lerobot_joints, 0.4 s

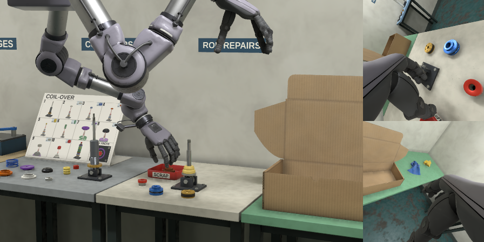R joints 23 16 126 -163 111 -170, 479 -199 1262, 0 0 -100, 100 0 0, 96, tips 15 -12 123, 26 105 124, 5 106 125, -16 106 122, -40 102 103. L joints -21 29 90 63 -38 -84, 329 400 861, 27 19 -94, -56 83 1, 55, tips 15 -12 124, 24 -82 126, 5 -82 125, -14 -82 122, -35 -82 110. Torso joints 768. Base. Camera 182 -1601 1286, 11 98 -14, 99 -11 0
{"right_j1.pos": 23.4, "right_j2.pos": 16.4, "right_j3.pos": 126.1, "right_j4.pos": -162.9, "right_j5.pos": 111.1, "right_j6.pos": -169.7, "right_grip.pos": 100, "right_thumb_x.pos": 15.0, "right_thumb_y.pos": -12.0, "right_thumb_z.pos": 123.1, "right_index_x.pos": 25.9, "right_index_y.pos": 105.4, "right_index_z.pos": 124.4, "right_middle_x.pos": 5.0, "right_middle_y.pos": 106.3, "right_middle_z.pos": 125.3, "right_ring_x.pos": -16.1, "right_ring_y.pos": 106.2, "right_ring_z.pos": 121.7, "right_little_x.pos": -39.7, "right_little_y.pos": 102.0, "right_little_z.pos": 103.2, "left_j1.pos": -20.6, "left_j2.pos": 29.1, "left_j3.pos": 89.8, "left_j4.pos": 63.0, "left_j5.pos": -38.4, "left_j6.pos": -83.6, "left_grip.pos": 57, "left_thumb_x.pos": 14.9, "left_thumb_y.pos": -11.7, "left_thumb_z.pos": 124.3, "left_index_x.pos": 23.6, "left_index_y.pos": -81.6, "left_index_z.pos": 125.5, "left_middle_x.pos": 5.0, "left_middle_y.pos": -81.7, "left_middle_z.pos": 125.4, "left_ring_x.pos": -13.9, "left_ring_y.pos": -82.1, "left_ring_z.pos": 121.9, "left_little_x.pos": -35.4, "left_little_y.pos": -81.9, "left_little_z.pos": 109.6, "t1.pos": 768.1, "forward.pos": 0.0, "left.pos": 0.0, "turn_left.pos": 0.0}

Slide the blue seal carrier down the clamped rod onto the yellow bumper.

{"right_j1.pos": 23.4, "right_j2.pos": 16.4, "right_j3.pos": 126.2, "right_j4.pos": -162.8, "right_j5.pos": 111.1, "right_j6.pos": -169.7, "right_grip.pos": 100, "right_thumb_x.pos": 15.0, "right_thumb_y.pos": -12.0, "right_thumb_z.pos": 123.1, "right_index_x.pos": 25.9, "right_index_y.pos": 105.4, "right_index_z.pos": 124.4, "right_middle_x.pos": 5.0, "right_middle_y.pos": 106.3, "right_middle_z.pos": 125.3, "right_ring_x.pos": -16.1, "right_ring_y.pos": 106.2, "right_ring_z.pos": 121.8, "right_little_x.pos": -39.7, "right_little_y.pos": 102.0, "right_little_z.pos": 103.2, "left_j1.pos": -23.8, "left_j2.pos": 16.9, "left_j3.pos": 97.4, "left_j4.pos": 49.5, "left_j5.pos": -43.6, "left_j6.pos": -82.9, "left_grip.pos": 57, "left_thumb_x.pos": 14.8, "left_thumb_y.pos": -11.5, "left_thumb_z.pos": 124.3, "left_index_x.pos": 23.5, "left_index_y.pos": -81.3, "left_index_z.pos": 125.5, "left_middle_x.pos": 5.0, "left_middle_y.pos": -81.0, "left_middle_z.pos": 125.4, "left_ring_x.pos": -13.7, "left_ring_y.pos": -82.3, "left_ring_z.pos": 121.9, "left_little_x.pos": -36.0, "left_little_y.pos": -81.9, "left_little_z.pos": 109.5, "t1.pos": 768.1, "forward.pos": -0.1, "left.pos": 0.2, "turn_left.pos": 0.0}
